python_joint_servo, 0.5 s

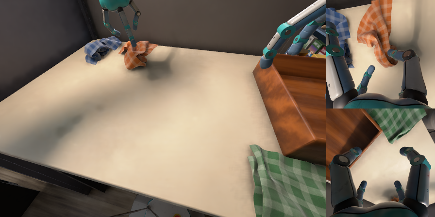R joints 65 45 -58 119 81 -100 -6, 368 -149 167, -1 0 -100, 0 100 0, 104, tips 0 -59 123, 59 0 123, 0 59 123, -59 0 123. L joints 68 49 -69 82 -111 72 -4, 589 258 116, 30 0 -96, 58 -79 18, 43, tips 0 29 123, 96 0 108, 0 -28 123, -93 0 111. Torso joints 526. Base. Head 14 49. Camera 152 19 267, 64 16 -75, 25 -97 0
right.servo_j([1.132, 0.778, -1.012, 2.077, 1.410, -1.753, -0.113])
right.gripper.move(0.104)
right.move_thumb(0.000, -0.059, 0.123)
right.move_index(0.059, 0.000, 0.123)
right.move_middle(0.000, 0.059, 0.123)
right.move_ring(-0.059, 0.000, 0.123)
left.servo_j([1.194, 0.856, -1.202, 1.425, -1.929, 1.250, -0.075])
left.gripper.move(0.043)
left.move_thumb(0.000, 0.029, 0.123)
left.move_index(0.096, 0.000, 0.108)
left.move_middle(0.000, -0.028, 0.123)
left.move_ring(-0.093, 0.000, 0.111)
torso.move(0.526)
base.move(0.000, 0.000, 0.000)
head.move(0.249, 0.851)

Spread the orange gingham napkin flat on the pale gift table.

right.move_index(0.058, 0.000, 0.124)
right.move_ring(-0.059, 0.000, 0.122)
left.servo_j([1.164, 0.859, -1.173, 1.389, -1.972, 1.226, 0.155])
left.gripper.move(0.044)
left.move_index(0.096, 0.000, 0.109)
left.move_ring(-0.097, 0.000, 0.108)
